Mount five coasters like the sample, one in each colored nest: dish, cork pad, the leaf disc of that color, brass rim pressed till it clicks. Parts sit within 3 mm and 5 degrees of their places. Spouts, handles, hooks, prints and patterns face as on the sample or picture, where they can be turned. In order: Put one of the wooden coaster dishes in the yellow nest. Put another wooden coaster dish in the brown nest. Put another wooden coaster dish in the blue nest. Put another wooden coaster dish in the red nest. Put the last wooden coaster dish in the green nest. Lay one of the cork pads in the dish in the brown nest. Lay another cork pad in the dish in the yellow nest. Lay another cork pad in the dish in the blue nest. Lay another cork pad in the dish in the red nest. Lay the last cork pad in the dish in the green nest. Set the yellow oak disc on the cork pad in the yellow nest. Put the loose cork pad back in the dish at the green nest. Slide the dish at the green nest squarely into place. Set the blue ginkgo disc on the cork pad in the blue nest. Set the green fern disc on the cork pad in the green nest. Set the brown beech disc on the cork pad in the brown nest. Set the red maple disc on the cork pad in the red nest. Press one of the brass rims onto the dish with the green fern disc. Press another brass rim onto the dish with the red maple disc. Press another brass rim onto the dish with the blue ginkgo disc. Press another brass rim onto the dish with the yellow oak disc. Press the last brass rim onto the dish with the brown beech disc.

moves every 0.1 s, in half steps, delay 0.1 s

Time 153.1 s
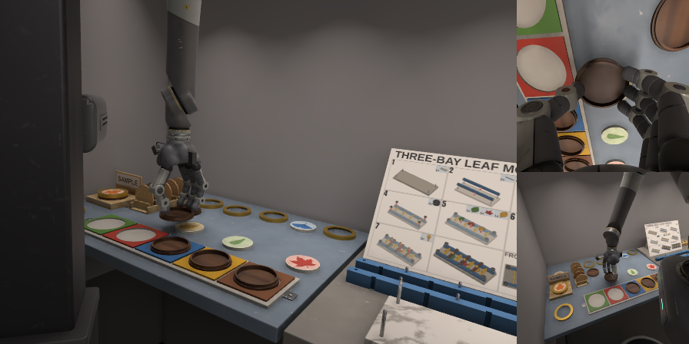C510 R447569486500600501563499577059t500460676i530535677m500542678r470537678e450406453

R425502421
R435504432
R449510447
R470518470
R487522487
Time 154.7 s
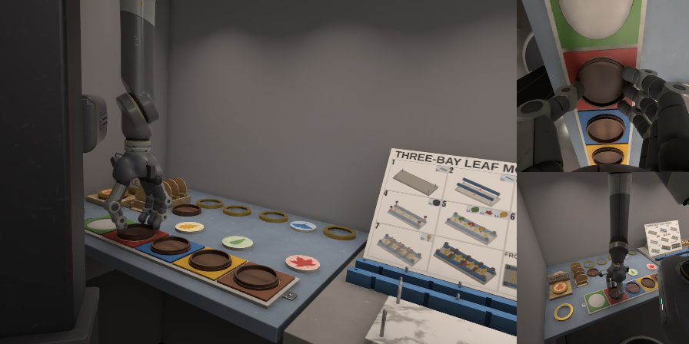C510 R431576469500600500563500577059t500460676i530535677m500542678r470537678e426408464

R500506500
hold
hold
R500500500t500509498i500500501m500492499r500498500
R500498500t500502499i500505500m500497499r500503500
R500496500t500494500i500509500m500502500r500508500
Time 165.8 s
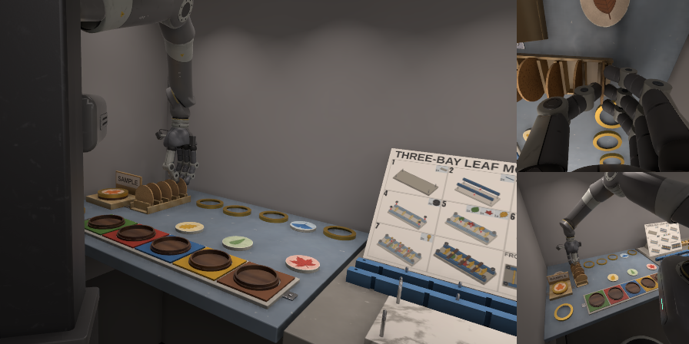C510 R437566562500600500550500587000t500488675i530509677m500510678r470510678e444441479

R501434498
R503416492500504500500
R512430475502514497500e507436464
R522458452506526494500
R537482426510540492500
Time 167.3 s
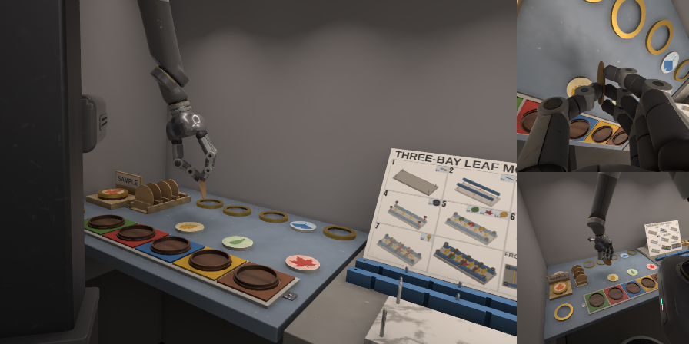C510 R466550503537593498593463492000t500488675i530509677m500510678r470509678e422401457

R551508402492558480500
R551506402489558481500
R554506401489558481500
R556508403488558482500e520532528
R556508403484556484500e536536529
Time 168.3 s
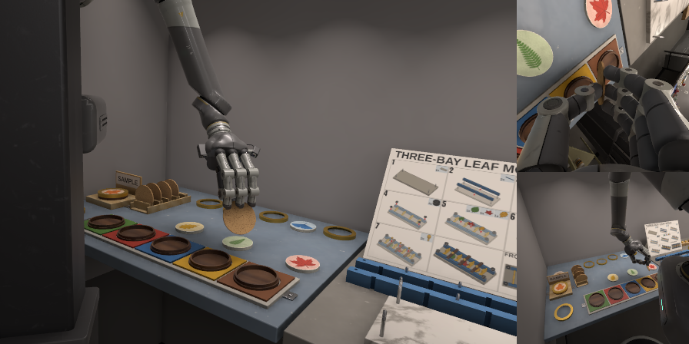C510 R496554446526571435527430434000t500488675i530509677m500510678r470509678e438419469

R553514410482550495500e585562506
R540534430487538498500
R526552455491526499500
R512550479496512499500
R503536495
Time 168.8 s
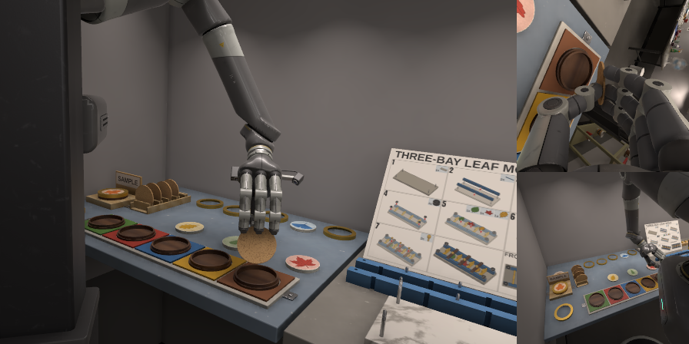C510 R507562426500561421500421439000t500488675i530509677m500510678r470509678e456437471

R498520499
hold
hold
hold
R500512500
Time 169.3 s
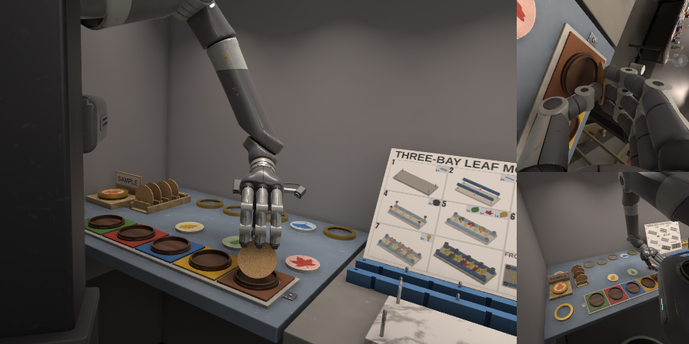C510 R507566426500561421501421439000t500488675i530509677m500510678r470509678e457438472

R503524499
R501526498
R501520498
R500516500
R499512504
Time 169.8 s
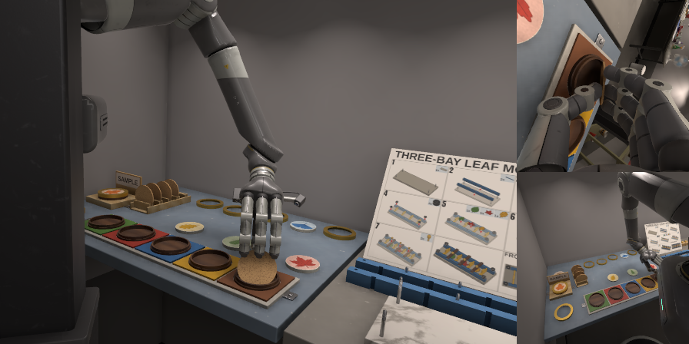C510 R507572426500561421500421439000t500488675i530510677m500510678r470509678e458444473

R499510504
R501508503t500505498m500496498r500498499
Rt500502500i500499500m500499500r500499500
R498498499t500499500i500501500m500501500r500501500
R498496503t500498499i500502500m500502500r500502500e505496496
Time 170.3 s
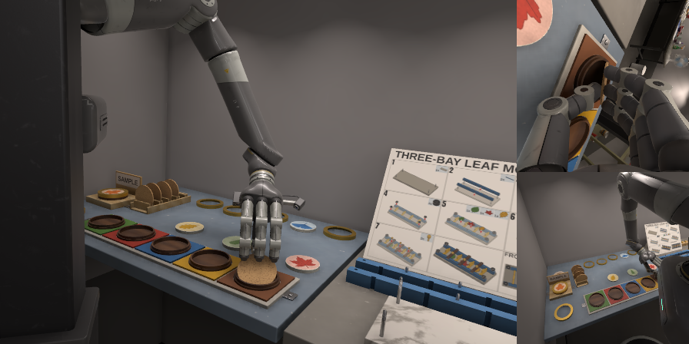C510 R507573427500561421501421439001t500487676i530510677m500511678r470509678e458445474

R498496506t500497499i500504500m500504500r500504500
R499498509503502499500t500496500i500505500m500505500r500505500
R496498509t500495500i500505500m500505500r500506500
R499498509506500499500m500504500
R499500512507500500500i500502501
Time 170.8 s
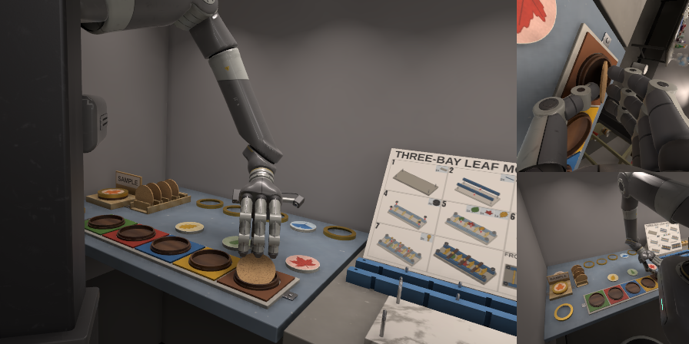C510 R506573429500563423500423437012t500482676i530516677m500516678r470516678e458443473

R499500512507500500500
R501500513507500500500
R499500512i500501500
hold
R498500499
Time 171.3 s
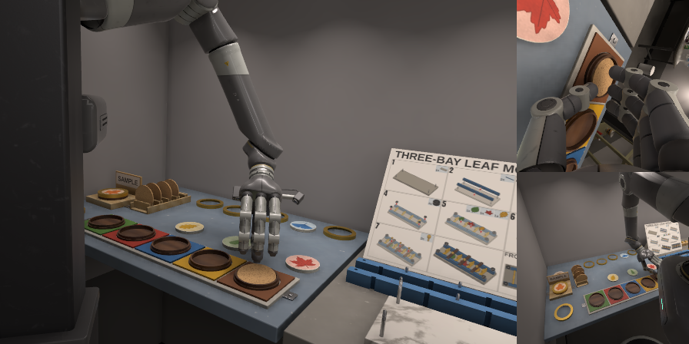C510 R506573432500567426500426433014t500481675i530517678m500518678r470517678e459441472

R500500493
R501500488
R501500488
R502498494
hold
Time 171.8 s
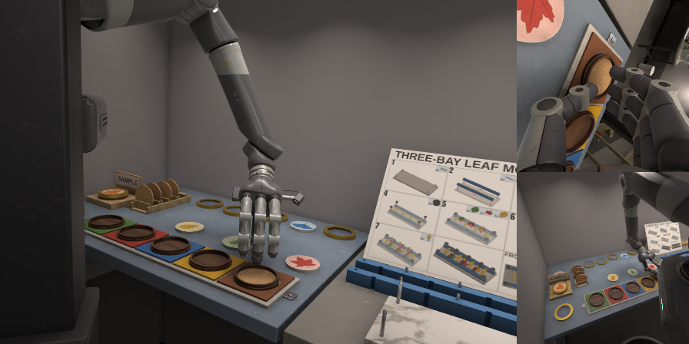C510 R506573430500567426500426433014t500481675i530518678m500518678r470517678e459440472

R498498499
hold
hold
hold
R500484500
R499464502500498500500
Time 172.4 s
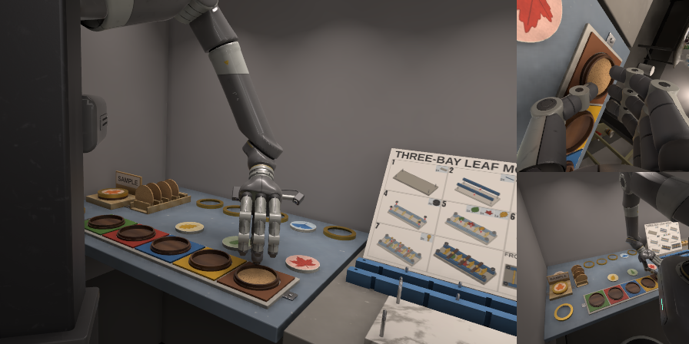C510 R506572430500567426500426433014t500481675i530518678m500518678r470517678e458439471

R492440512503492499500
R482426527504484501500e456422483
R463434552511468502500
R447452575515452503500
R436474592516444506500
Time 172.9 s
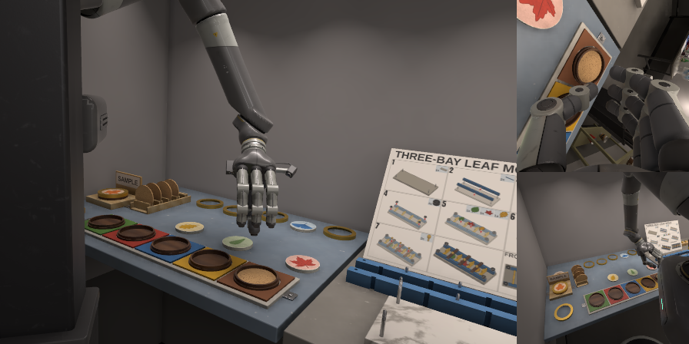C510 R501556439513572432514431429014t500481675i530518678m500518678r470517678e443419468

R434492598516440508500e419450489
R437498597516438508500e431458485
R436498599517438511500e439460480
R434498598514438514500e451466479
R436500599513438516500e464470478
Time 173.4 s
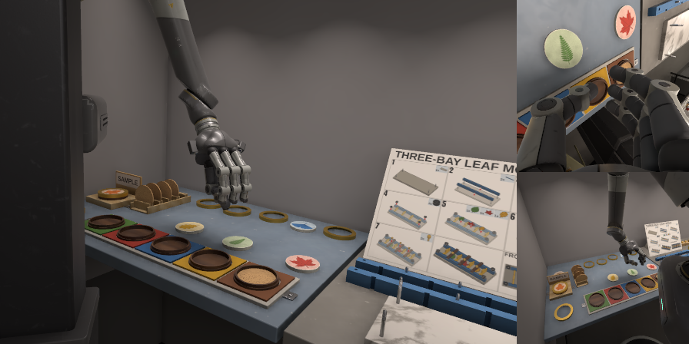C510 R484554467539583460559444441014t500481675i530518678m500518678r470517678e424407464

R439500598512438518500e476474479
R439498598509438518500e490478479
R439498598508438520500e505484482
R441500598505438521500e520488485
R443500599503438521500e536496490
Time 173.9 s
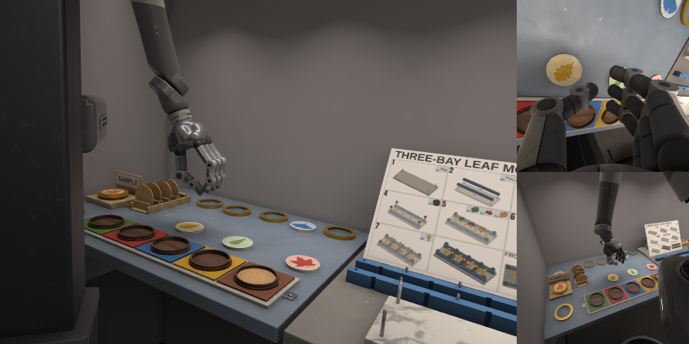C510 R466554495538592492591461484014t500481675i530518678m500518678r470517678e422402459

R442500601500438522500e549504495
R442500603500438522500e562514501
R442498603497438522500e570524506
R444500602494438520500e572538515
R445500603491438520500
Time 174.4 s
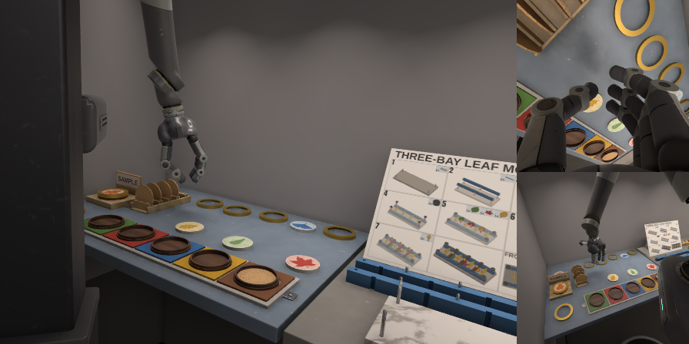C510 R449554524519598508589480541014t500481675i530518678m500518678r470517678e437408461

R444500605488438518500
R445502603487440515500
R452508586488450514500
R462514564491462510500
R478522536497476505500
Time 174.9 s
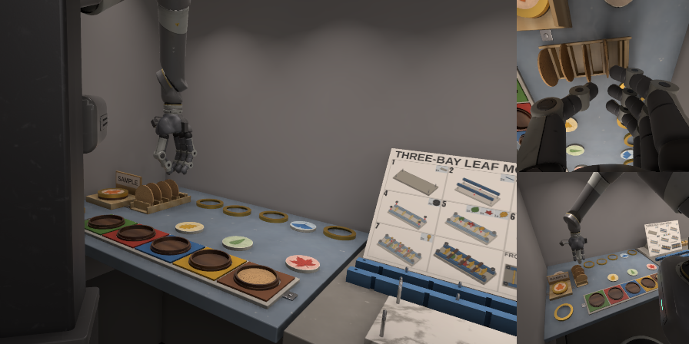C510 R434555550502600501557498582014t500481675i530518678m500518678r470517678e445427472

R492528516501490503500
R498518503
R500506500500500500500
hold
hold
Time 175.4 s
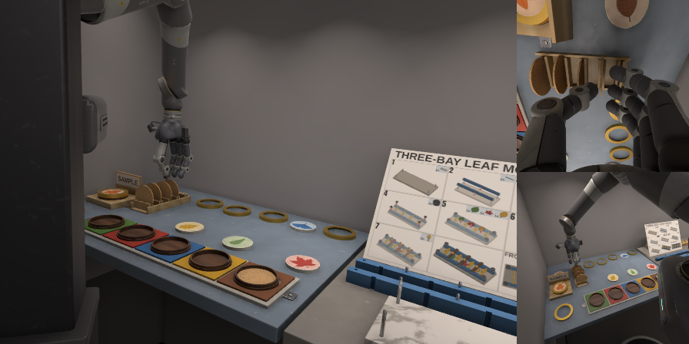C510 R432559553500600500550500587014t500481675i530518678m500518678r470517678e444432475

R501508498
R502518497
R501526498
R500526500t500502500i500498500m500498500r500499500
R500520500e507514504
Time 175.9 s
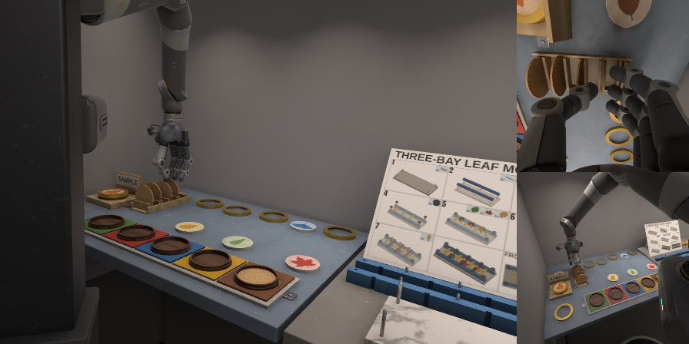C510 R432564553500600500550500587014t500481675i530518678m500518678r470517678e445435476

R500512500i500497500m500497500r500498500
Rt500504501i500495500m500495500r500496501
R500502500i500495500m500495500
Rt500504500i500495500m500495500r500495500
Rt500505500i500495500m500495500r500494500
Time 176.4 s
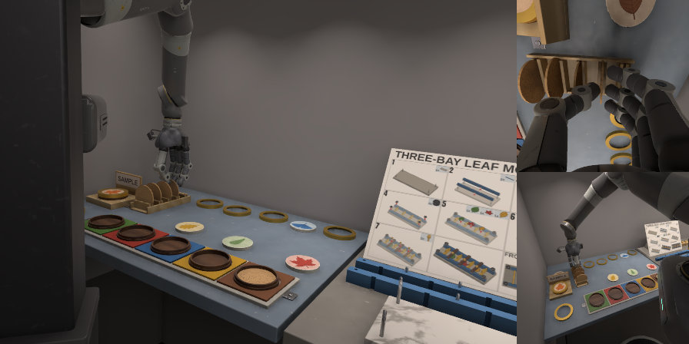C510 R432566553500600500550500587004t500485676i530512678m500512678r470513679e445436476

Rt500506500i500495500m500495500r500494500
Rt500501500i500499500m500499500r500499500
Rt500503498i500499499m500498499r500499499
Rt500506496i500498498m500497498r500498498
Rt500508496i500496498m500496498r500497498
R500498500m500496498
